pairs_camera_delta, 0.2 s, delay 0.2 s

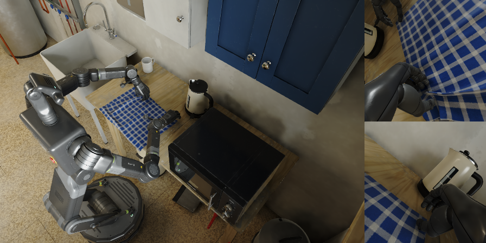R -60 -21 1745, 29 24 93, 54 -84 4, 26, tips 15 27 124, 21 67 125, 4 67 125, -13 67 122, -27 70 109. L -291 -172 1859, -19 36 91, -78 -62 9, 32, tips 15 -23 125, 21 -71 125, 4 -70 126, -12 -68 122, -28 -71 110. Camera 2261, 0 -61 -80

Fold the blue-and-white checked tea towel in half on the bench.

R: position x=+0 y=+3 z=+2 rotation rx=-0.2 ry=+0.1 rz=+0.0 grip=+6 thumb thumb_x=-2 thumb_y=-6 thumb_z=+1 index index_x=+0 index_y=+1 index_z=+0 middle middle_x=+0 middle_y=+0 middle_z=+0 little little_x=+0 little_y=-1 little_z=-1 | L: position x=+0 y=-1 z=-2 grip=-2 thumb thumb_x=+0 thumb_y=-1 thumb_z=+0 index index_x=+0 index_y=+2 index_z=+0 middle middle_x=+0 middle_y=+0 middle_z=+0 ring ring_x=+0 ring_y=-1 ring_z=+0 little little_x=+0 little_y=+0 little_z=+0
